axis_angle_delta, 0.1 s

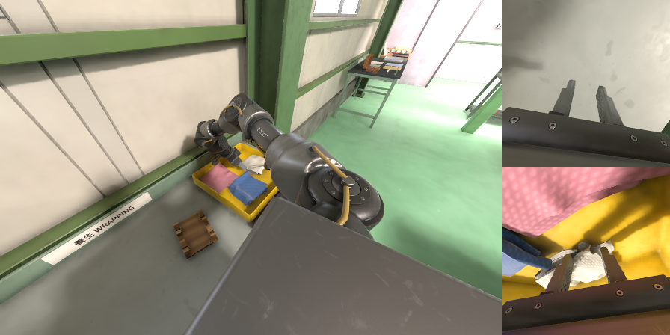R 501 -623 29, -25 -50 -83, 89 -45 0, 45. L 432 444 143, 0 0 -100, -98 18 0, 35. Base. Head -58 42. Camera 95 -71 623, 39 -63 -67, -85 -53 0

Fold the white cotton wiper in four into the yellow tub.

right position: -0.2 -0.1 -0.2; rotation: -0.06 0.28 0.96 0.1
left position: 0.0 0.0 0.0
